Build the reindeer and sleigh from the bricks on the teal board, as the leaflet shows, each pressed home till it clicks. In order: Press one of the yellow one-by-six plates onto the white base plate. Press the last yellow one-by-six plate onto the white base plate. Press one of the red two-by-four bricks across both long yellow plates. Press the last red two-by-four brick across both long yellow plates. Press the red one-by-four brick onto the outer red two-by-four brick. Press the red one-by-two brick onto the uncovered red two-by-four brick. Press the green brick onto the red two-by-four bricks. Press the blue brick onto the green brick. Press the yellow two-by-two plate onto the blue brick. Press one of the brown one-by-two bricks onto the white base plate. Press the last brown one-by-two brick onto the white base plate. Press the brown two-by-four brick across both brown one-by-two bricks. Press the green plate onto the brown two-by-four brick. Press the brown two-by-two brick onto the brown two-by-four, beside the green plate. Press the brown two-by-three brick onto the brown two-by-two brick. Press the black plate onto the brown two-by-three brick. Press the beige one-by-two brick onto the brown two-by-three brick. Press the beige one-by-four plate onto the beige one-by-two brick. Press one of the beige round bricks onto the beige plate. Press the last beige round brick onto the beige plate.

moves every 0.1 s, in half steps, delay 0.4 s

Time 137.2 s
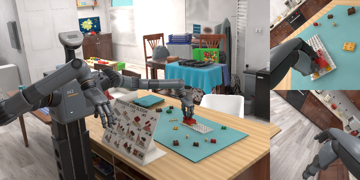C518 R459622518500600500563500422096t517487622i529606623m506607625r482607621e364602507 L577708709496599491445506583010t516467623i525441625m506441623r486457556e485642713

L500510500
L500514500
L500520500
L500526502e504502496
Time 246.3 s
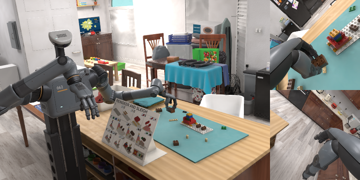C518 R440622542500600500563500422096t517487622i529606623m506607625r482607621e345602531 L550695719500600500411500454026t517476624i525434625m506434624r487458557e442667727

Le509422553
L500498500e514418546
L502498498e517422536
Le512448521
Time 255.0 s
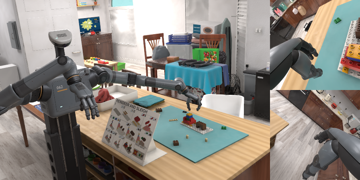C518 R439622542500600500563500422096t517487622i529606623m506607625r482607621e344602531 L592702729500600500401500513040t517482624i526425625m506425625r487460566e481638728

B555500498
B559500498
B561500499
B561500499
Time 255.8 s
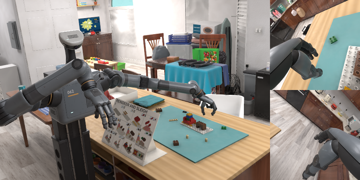C518 R464622512500600500563500422096t517487622i529606623m506607625r482607621e371602499 L617702699500600500401500513040t517482624i526425625m506425625r487460566e507638696

B518500500
hold
hold
hold
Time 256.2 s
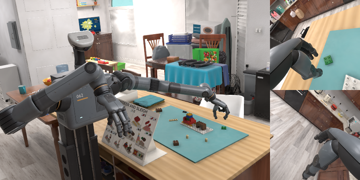C518 R477622496500600501563501422096t517487622i529606623m506607625r482607621e381602486 L630703683499600501401499513040t517482624i526425625m506425625r487460566e518638683

hold
hold
hold
hold
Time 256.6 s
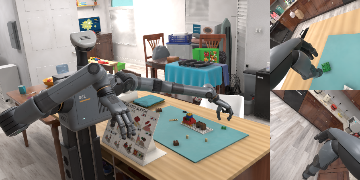C518 R479622494500600500563500422096t517487622i529606623m506607625r482607621e384602483 L632702680500600500401500513040t517482624i526425625m506425625r487460566e521638680

hold
hold
hold
Li500499500
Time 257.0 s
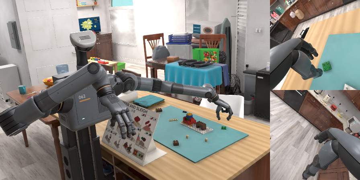C518 R480622493500600501563500422096t517487622i529606623m506607625r482607621e384602483 L632703680500600500401500513040t517482624i526425625m506425625r487460566e520638680

Lt500505501i501494501m500506497
Lt500515501i502483501m500519485
Lt500522500i502477500m500528467
Lt501522498i502480498m500523461
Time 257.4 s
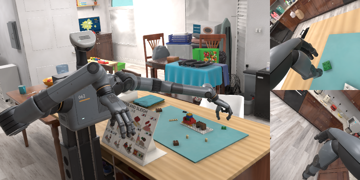C518 R479622494500600500563500422096t517487622i529606623m506607625r482607621e384602483 L632702680500600500401500513040t517482624i526425625m506425625r487460566e520638680

Lt500517497i501487497m500510469
Lm500503487
Lt500505499m500501494
Lm500500497
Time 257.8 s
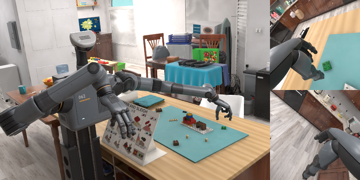C518 R479622494500600500563500422096t517487622i529606623m506607625r482607621e384602483 L632702680500600500401500513055t517500625i528404626m506451599r487460566e520638680

Li500499500
L500500500t500496501i499510501
L500504500t500490502i499516501
L500508500t500490501i499516497
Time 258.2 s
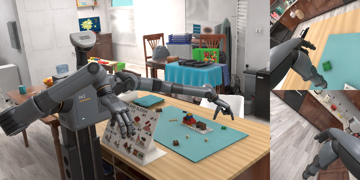C518 R479622494500600500563500422096t517487622i529606623m506607625r482607621e384602483 L632702680500600500401500513070t517512622i529395623m506457578r487460566e520638680

L500514498t500489500i499513489
L500518498t500489495i499512485
L500522498t500487488i500505492
L500524500t500488485i500503495
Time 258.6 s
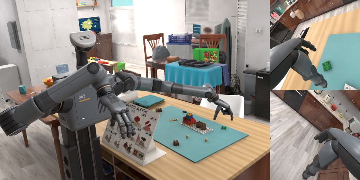C518 R479622494500600500563500422096t517487622i529606623m506607625r482607621e384602483 L632703680500600500401500513057t517506623i528408624m506456575r487460566e521638679

L500524500t500493495i500501499m500500499
L500524498t500496504i499508497m500500498r500500499
L500522500t500500498i500501499m500500499r500500501
L500518500t500497496i500502499r500499500
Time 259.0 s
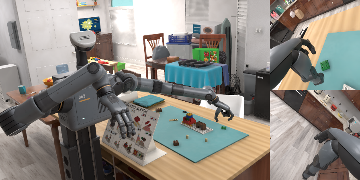C518 R479622494500600500563500422096t517487622i529606623m506607625r482607621e384602483 L632707680500600500401500513034t517489616i527421611m506456575r487460566e522640677

L500514500t500504498i500497501m500500501r500500501
L500512498t500501498
L500508500t500500497
L500506500i500499500
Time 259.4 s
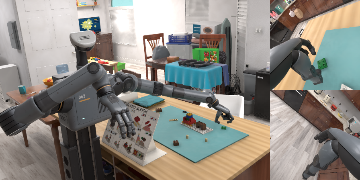C518 R479622494500600500563500422096t517487622i529606623m506607625r482607621e384602483 L633712680500600500401500513026t517484614i526427608m506456574r487460566e522642676

hold
hold
hold
L500512498500502500500
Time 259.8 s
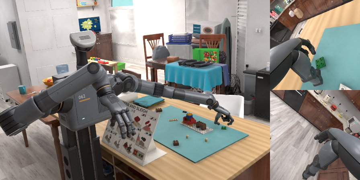C518 R479622494500600500563500422096t517487622i529606623m506607625r482607621e384602483 L633715680500600500401500513028t517485608i527424609m506456575r487460567e523644674

L502524496
L502528496500502500500
L502522498
L500514500
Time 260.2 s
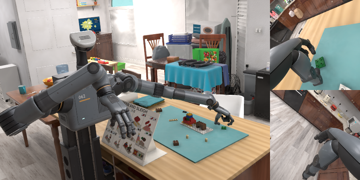C518 R479622494500600500563500422096t517487622i529606623m506607625r482607621e384602483 L633716679500600500401500514028t517484607i527423609m506456575r487460567e524644673

L498504500
hold
hold
Lt500497500i500503500
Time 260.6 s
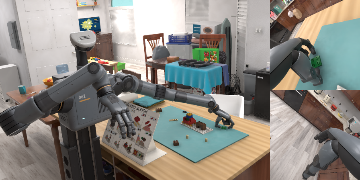C518 R479622494500600500563500422096t517487622i529606623m506607625r482607621e384602483 L633721679500600500401500515028t517484607i527423609m506456575r487460567e526646669

Lt500495500i500505500
hold
Lt500496500i500505500
Li500505500
Lt500498500i500505500
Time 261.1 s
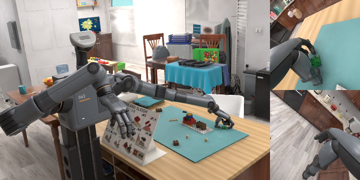C518 R479622494500600500563500422096t517487622i529606623m506607625r482607621e384602483 L633721679500600500401500515026t517483607i527425609m506456575r487460567e525646669

Lt500498500i500505500
Lt500497500i500505500
L500500500t500499500i500503499
L500502500t501493498i500508496m500500498r500500497
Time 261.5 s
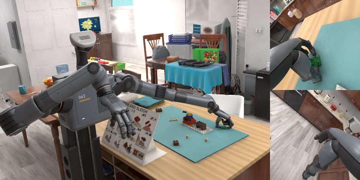C518 R479622494500600500563500422096t517487622i529606623m506607625r482607621e384602483 L633721679500600500401500515018t517478608i526430609m506456575r487460567e525646669

L500504500t501486495i499513493m500500497
Lt502485494i499514492m500500497r500500497
Lt502483494i499517492m500500497r500500497
L500504500m500500497r500500497
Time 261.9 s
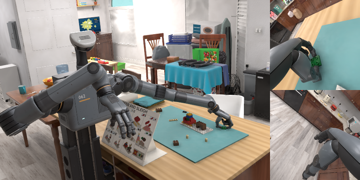C518 R479622494500600500563500422096t517487622i529606623m506607625r482607621e384602483 L633721679500600500401500515015t517477608i526434609m506456575r487460567e525646669

Lm500500497r500500497
Lm500500497r500500497
hold
L500504500t502483493i499517491m500500497r500499497
